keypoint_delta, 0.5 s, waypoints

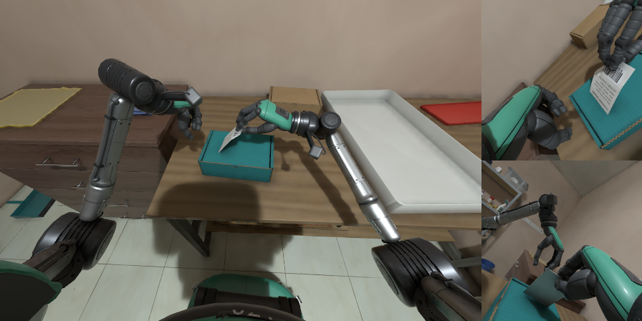R -3 292 366, -80 58 17, -56 -82 12, 0, tips 15 42 124, 18 52 125, 4 52 124, -12 47 120, -27 50 109. L -145 306 375, 1 100 4, -25 4 -97, 27, tips 14 -26 124, 21 -68 126, 4 -68 126, -12 -69 122, -27 -71 109. Base. Head 6 41. Camera 1270, -1 76 65, 100 1 0

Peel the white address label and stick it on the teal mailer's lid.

R515528498501500501501500501t504513495i501486494m501495497r500500500l500500500 L522503504498500491501501500t500500500i500500500m500500499r500500500l500501500 B500500500
